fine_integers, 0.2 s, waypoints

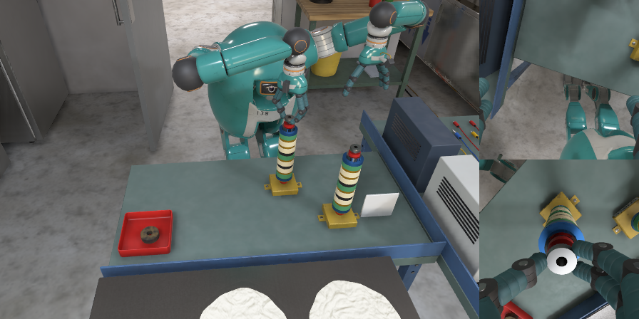R 412 -74 299, 0 -1 -100, 81 58 -1, 22, tips 0 -19 146, 12 20 147, -12 20 147. L 380 216 323, 1 0 -100, 2 -100 0, 126, tips 0 75 145, 12 -74 146, -12 -74 146. Base. Camera 1254 -534 913, -73 26 -64, 34 94 -1
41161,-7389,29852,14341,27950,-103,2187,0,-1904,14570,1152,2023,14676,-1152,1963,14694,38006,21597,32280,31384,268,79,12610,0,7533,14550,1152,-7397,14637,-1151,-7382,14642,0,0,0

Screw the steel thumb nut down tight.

41093,-7290,29791,17931,25803,-104,454,0,507,13370,1151,-34,13880,-1152,-184,13847,38032,21584,32263,31384,264,77,12610,0,7519,14531,1152,-7399,14668,-1151,-7384,14673,5,2,1
